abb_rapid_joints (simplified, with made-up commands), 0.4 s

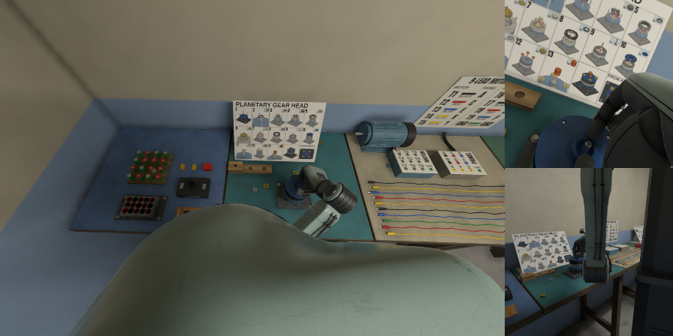R joints 70 0 124 34 -97 -23, 345 -323 999, 15 19 -97, 86 -50 3, 13, tips 23 33 130, 24 76 131, 8 54 77, -14 51 67. Torso joints 748. Base. Camera 94 -23 1712, 48 -17 -86, -33 -94 0
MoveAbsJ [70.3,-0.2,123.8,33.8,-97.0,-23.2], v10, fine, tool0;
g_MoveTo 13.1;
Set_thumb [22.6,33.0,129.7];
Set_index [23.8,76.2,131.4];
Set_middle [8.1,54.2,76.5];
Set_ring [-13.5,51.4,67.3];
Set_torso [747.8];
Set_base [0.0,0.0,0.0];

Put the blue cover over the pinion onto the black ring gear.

MoveAbsJ [70.3,-0.5,123.2,33.7,-96.2,-23.7], v20, fine, tool0;
g_MoveTo 0.0;
Set_thumb [23.1,39.1,127.2];
Set_index [24.3,70.2,128.9];
Set_middle [8.1,54.2,75.5];
Set_ring [-13.5,51.4,67.2];
